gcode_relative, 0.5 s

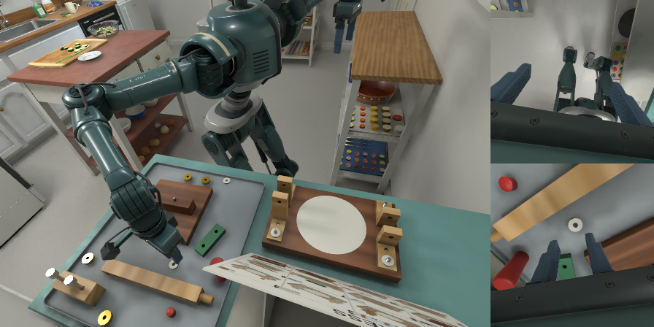R 204 -626 65, 1 0 -100, -100 1 -1, 37. L 312 163 287, 0 0 -100, 0 -100 0, 110. Base. Camera 544 -719 613, -45 55 -70, 83 55 -10

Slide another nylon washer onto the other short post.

T1 G91 G1 X-5.5 Y-6.5 Z-8.3
